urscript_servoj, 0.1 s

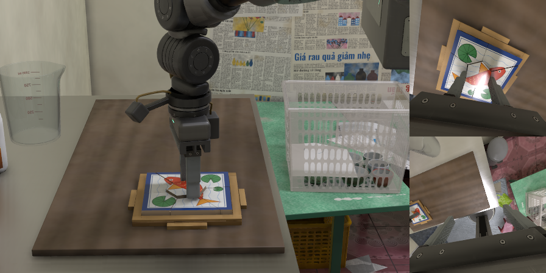R joints 149 -5 -143 88 -31 60 -173, 524 -61 1252, 0 0 -100, 0 -100 0, 110. L joints 110 56 -126 111 -68 4 -21, 458 413 955, 0 0 -100, 28 -96 0, 49. Torso joints 775. Base. Camera 336 1394 1426, 9 -92 -37, -100 -10 -1
servoj([2.6000, -0.0808, -2.4976, 1.5426, -0.5348, 1.0482, -3.0135]) # right
rq_move(0) # right
servoj([1.9208, 0.9782, -2.2009, 1.9454, -1.1867, 0.0622, -0.3688]) # left
rq_move(141) # left
set_torso([0.775])
set_base([0.000, 0.000, 0.0000])

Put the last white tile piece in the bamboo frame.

servoj([2.5999, -0.0803, -2.4978, 1.5435, -0.5347, 1.0472, -3.0136]) # right
servoj([1.9128, 0.9792, -2.1912, 1.9463, -1.1910, 0.0589, -0.3674]) # left
rq_move(118) # left
set_base([0.000, 0.000, 0.0001])
